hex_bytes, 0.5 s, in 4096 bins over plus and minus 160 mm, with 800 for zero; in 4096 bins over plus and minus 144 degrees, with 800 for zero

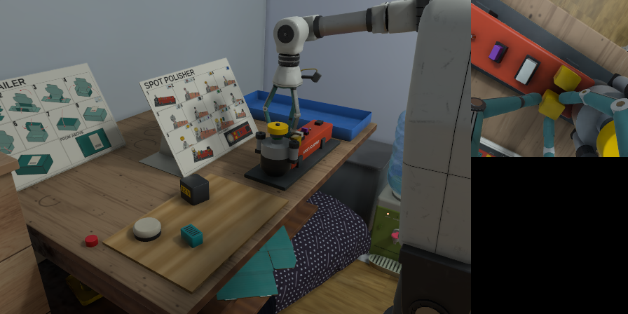R 150 441 1086, 0 100 0, -56 0 -83, 28, tips 0 -19 199, 18 11 199, -20 10 200. Base. Camera 1297, 0 44 90, 100 0 0

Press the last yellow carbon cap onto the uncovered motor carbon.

80A81A76B800800800C8F8007D07FF7FF7FE8017F28047FF800800800
